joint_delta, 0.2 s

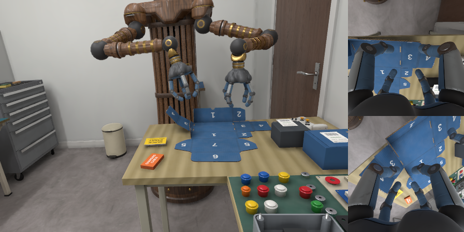R joints 21 75 -93 106 64 -75 75, 636 127 178, 21 27 -94, 95 17 26, 50, tips 0 -35 179, 35 0 179, 0 35 178, -34 0 178. L joints 71 74 -98 111 72 -87 -4, 602 392 122, 1 0 -100, -70 71 -1, 93, tips 0 58 179, 56 0 179, 0 -55 179, -56 0 179. Torso joints 383. Base. Camera 1779 181 440, -95 -11 -31, -9 99 -8

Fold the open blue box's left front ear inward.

R468514493443551491398501t500500500i500500500m500500500r500500500 L565502477565495497520487t500492500i493500500m500505500r505500500 B500500500
